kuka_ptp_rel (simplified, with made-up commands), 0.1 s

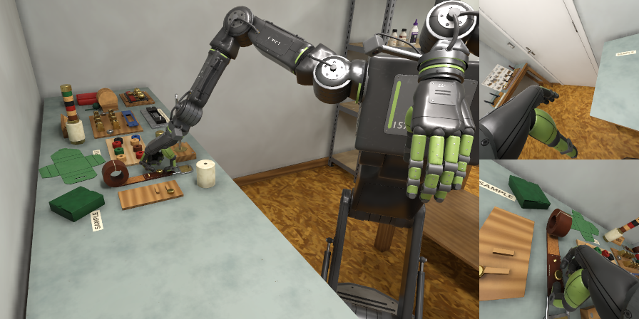R joints 44 122 -102 102 39 -23 105, 115 -713 869, -1 1 -100, 29 -96 -1, 17, tips 17 24 106, 17 69 108, 6 43 74, -10 40 66, -21 39 60. L joints 115 8 -86 103 79 -95 93, 421 -65 1149, 0 0 -100, -100 0 0, 96, tips 15 12 123, 21 -106 124, 4 -106 125, -13 -107 122, -28 -104 102. Torso joints 432. Base. Camera 941 -175 1400, -85 -28 -45, -32 95 1

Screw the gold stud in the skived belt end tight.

R: PTP_REL {A1 -0.05, A2 -0.09, A3 0.04, A4 -0.10, A5 0.06, A6 0.02, A7 -0.02}
R: GRIP(13.5)
R: SET_thumb({thumb_x 0.8, thumb_y 5.1, thumb_z 0.1})
R: SET_index({index_x 0.4, index_y -5.9, index_z 0.8})
